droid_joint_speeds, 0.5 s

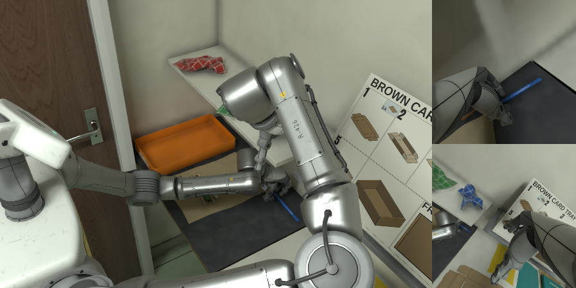R joints 101 56 -55 102 -100 99 -114, 567 -93 498, 0 0 -100, 100 0 0, 104, tips 9 -10 133, 25 112 135, 7 113 135, -11 113 131. L joints 41 13 -28 73 10 -69 36, 783 139 38, 2 0 -100, -100 1 -2, 10, tips 17 -32 122, 18 -70 123, 7 -47 80, -11 -44 71. Torso joints 737. Base. Camera 96 -624 1108, 39 67 -64, 86 -51 -1

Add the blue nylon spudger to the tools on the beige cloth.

[0.00, 0.00, 0.00, 0.00, 0.00, 0.00, 0.00, 0.00, 0.000, 0.000, 0.000, 0.000, 0.000, 0.000, 0.000, 0.000, 0.000, 0.000, 0.000, 0.000, 0.14, -0.01, -0.21, -0.28, 0.08, 0.18, 0.16, 0.90, 0.000, 0.000, 0.000, 0.000, 0.000, 0.000, 0.000, 0.000, 0.000, 0.000, 0.000, 0.000, -0.002, 0.000, 0.000, 0.000]
